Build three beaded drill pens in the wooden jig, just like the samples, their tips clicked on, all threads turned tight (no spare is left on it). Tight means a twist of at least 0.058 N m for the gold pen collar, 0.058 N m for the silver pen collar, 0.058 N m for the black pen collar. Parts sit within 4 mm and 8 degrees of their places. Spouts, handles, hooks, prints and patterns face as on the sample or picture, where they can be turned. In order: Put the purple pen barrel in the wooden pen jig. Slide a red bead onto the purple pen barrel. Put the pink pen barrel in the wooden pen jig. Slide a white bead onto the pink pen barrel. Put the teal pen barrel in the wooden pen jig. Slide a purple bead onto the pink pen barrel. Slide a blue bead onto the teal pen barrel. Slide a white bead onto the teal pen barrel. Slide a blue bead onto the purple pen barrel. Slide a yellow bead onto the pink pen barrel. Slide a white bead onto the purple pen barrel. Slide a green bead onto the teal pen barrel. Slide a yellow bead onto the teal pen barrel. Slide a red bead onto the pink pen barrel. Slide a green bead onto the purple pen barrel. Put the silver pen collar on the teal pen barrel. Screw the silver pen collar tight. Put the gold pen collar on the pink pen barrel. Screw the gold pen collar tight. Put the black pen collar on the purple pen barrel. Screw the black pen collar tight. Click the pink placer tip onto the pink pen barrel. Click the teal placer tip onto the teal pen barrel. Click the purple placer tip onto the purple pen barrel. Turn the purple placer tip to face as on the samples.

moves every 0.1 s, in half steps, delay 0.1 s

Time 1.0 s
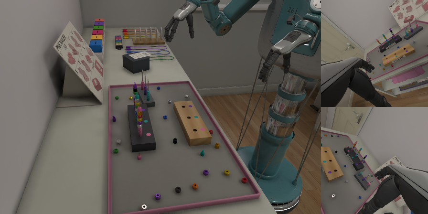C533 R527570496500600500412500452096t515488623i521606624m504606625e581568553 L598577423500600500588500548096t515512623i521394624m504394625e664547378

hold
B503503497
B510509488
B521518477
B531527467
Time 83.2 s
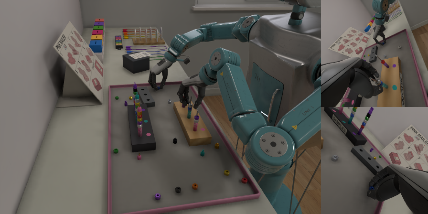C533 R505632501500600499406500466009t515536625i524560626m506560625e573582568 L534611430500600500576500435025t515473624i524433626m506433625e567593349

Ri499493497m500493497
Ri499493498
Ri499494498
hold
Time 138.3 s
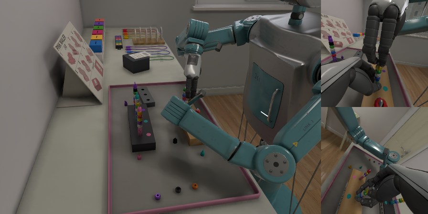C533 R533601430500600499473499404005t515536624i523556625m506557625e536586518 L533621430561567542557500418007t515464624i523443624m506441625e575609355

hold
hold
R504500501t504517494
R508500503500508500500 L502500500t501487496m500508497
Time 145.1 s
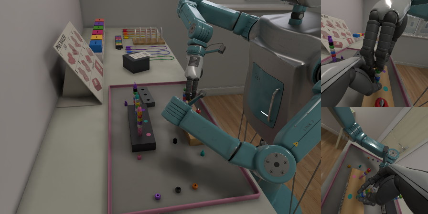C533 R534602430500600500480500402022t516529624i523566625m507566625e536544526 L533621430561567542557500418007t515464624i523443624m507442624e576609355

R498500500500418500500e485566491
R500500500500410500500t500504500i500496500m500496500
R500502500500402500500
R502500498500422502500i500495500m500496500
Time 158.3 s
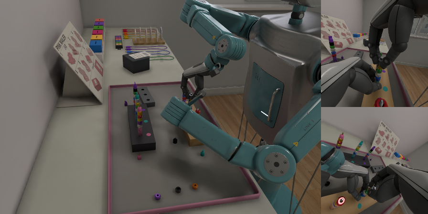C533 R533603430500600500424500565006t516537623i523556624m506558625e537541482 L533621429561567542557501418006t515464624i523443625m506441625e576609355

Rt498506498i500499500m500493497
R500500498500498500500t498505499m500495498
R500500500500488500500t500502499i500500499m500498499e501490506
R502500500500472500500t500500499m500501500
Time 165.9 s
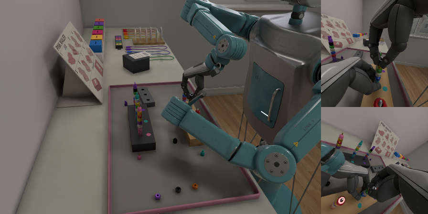C533 R533603429500600500422500563004t515538623i523553623m507561625e537539482 L533621429561567542556501417006t514463624i524443625m506441626e576609355

R500498500500442500500t500499500i500501500m500501500 Lt504478491m499514493
R500498500500414500500t500499500i500501500m500501500e491484561 Li498512495
R500500500500398500500t500499500i500502500m500502500
R500500500500394500500t499498500i500502500m500502500e489498596
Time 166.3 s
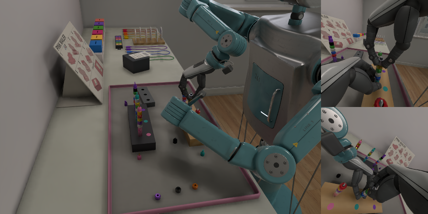C533 R533603429500600500402500522008t516536624i523555624m507562626e536537489 L533621429561567542557501418006t515463624i524443625m506441625e576610355

R500500500500394500500t499494500i500505500m500505500
R502500502500394500500t499494500i500508501m500503500e498514605
R500500502500394500500t500495500i500508501
R500500502500396500500e508520593
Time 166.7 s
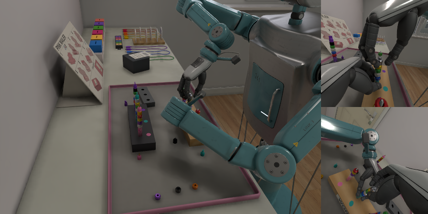C533 R534603430500600500420500440020t515530624i523564624m507566626e535539514 L533621429561567542557501418005t515463624i524443625m506442625e576609355

R498500500498402500500
R498500500498410498500t500499501i501500501
R498502500500416498500
R496500499500418500500
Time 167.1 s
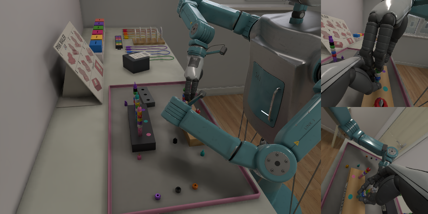C533 R534603430500600500474500403023t515528624i524566626m507566626e536543525 L533621429561567542557500418005t515463624i524443625m506442625e576609355

R498498498498416502500e486566500
R498500500498410500500e481584482
R500502502500406500500
R502498500500422500500
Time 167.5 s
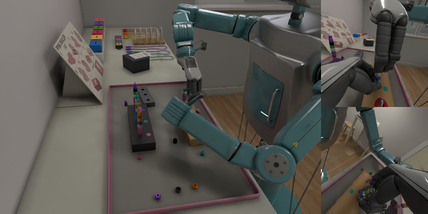C533 R533603430500600500528500404023t515528625i524565626m507566626e534554524 L532621429561567542557500418005t515463624i524443625m506442625e576609355

R504500499500450502500
R500500500500476502500
hold
R500500500
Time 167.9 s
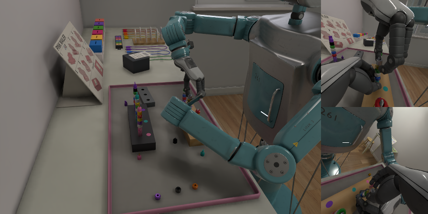C533 R533603430500600499557499418023t515528625i524565626m507566626e532560517 L533621429561567542557500418005t515463624i524444625m506442625e576609355

hold
R500500500500500500500 Lt502477491m500512494
R498500500t500506500i500494500m499495500
R496500499m499494500
R494500499t500506500i500494500m500494500
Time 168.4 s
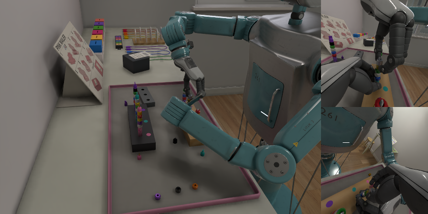C533 R533603430500600499557499418020t515529625i524564626m507565626e532560517 L533621429561567542557500418006t515463624i524444625m507441625e576609355

Rt500501500i500495500m500494500
Rt500503499i499498499m500499499
Rt500508497i499497498m500498498
R502500500500506500500t501514495i499495497m500496497
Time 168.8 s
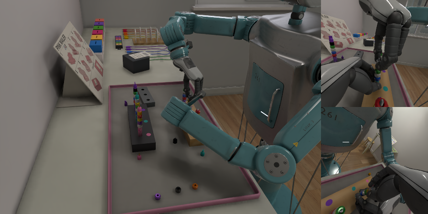C533 R533603429500600499557499418009t515533625i524557626m506559626e532560517 L533621429561567542557500418006t515463624i524444625m507441625e576609355

R504500501500518500500t501512496i499495498
R506500501500536500500m499495498
R504500501500564500500i499495499
R502500500500584500500t502511497m500494498e515452543
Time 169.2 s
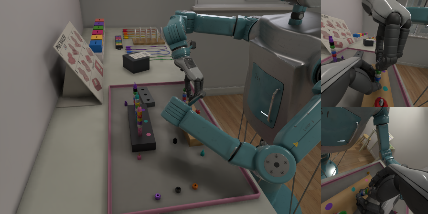C533 R533603429500600500540500408006t514536624i524556624m506559625e533557522 L533621429561567542557500418006t514464624i524444625m507442625e576609355

R502498500500590500500t503512496
R502498500498588498500t504513496i499496498m500492497
R500500500498590498500t504514495i499496498m499491496e502484498
R500500500498592498500t505511497i499498500
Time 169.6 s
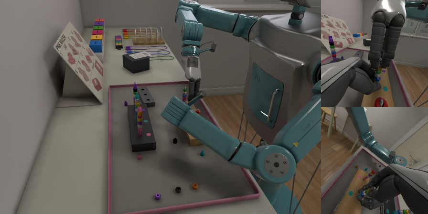C533 R534603430499600500486500401005t513536624i523554624m507560625e535549526 L533621429561567542557500418005t514463624i524444625m507441625e576609355

R498500498500594500500t506513496i499498500
R498498498500592500500t506514495i499497499m499489495 Lt505477491
R498498500498572500500t507516495i499495498
R500498500498550500500t508516495
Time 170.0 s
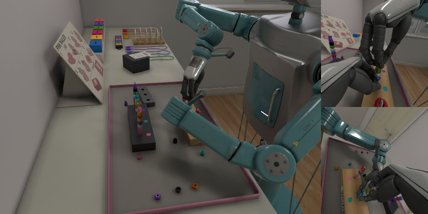C533 R533603429500600500429500430005t512537623i523554625m506560625e534547518 L533621429561567542556500417005t513463624i524444625m507441625e576609355

R500500500500536500500m500488495
R500500500502532500500
R500500500502532500500e500484465
R500500500500532500500
